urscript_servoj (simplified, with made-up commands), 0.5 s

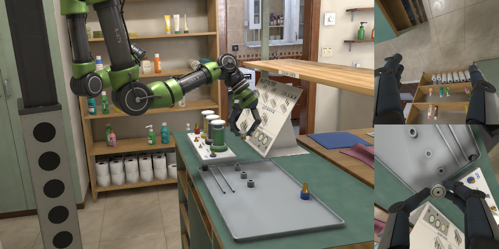R joints -1 2 105 -29 -81 -131, 511 -265 1009, -2 2 -100, -64 77 3, 24, tips 0 -20 145, 12 21 147, -12 21 147. L joints 32 -5 119 -41 -113 -83, 344 461 1051, 17 10 -98, -78 62 -7, 126, tips 0 75 145, 12 -74 147, -12 -74 147. Torso joints 806. Base. Camera -161 -1171 1345, 43 86 -26, 89 -46 -5
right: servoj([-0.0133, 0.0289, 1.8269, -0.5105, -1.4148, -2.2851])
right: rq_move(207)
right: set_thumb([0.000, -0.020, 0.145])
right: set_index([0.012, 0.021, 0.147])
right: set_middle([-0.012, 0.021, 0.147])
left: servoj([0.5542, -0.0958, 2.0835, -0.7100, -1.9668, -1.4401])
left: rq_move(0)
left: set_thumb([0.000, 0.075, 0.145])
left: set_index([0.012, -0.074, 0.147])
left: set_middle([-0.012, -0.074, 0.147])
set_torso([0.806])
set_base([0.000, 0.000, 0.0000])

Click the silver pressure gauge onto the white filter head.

right: servoj([-0.3098, 0.1044, 1.8704, -0.5292, -1.5536, -2.2882])
right: rq_move(237)
right: set_thumb([0.000, -0.002, 0.137])
right: set_index([0.012, 0.005, 0.141])
right: set_middle([-0.012, 0.007, 0.142])
left: servoj([0.5551, -0.0962, 2.0841, -0.7091, -1.9665, -1.4407])
set_base([0.000, 0.000, -0.0001])
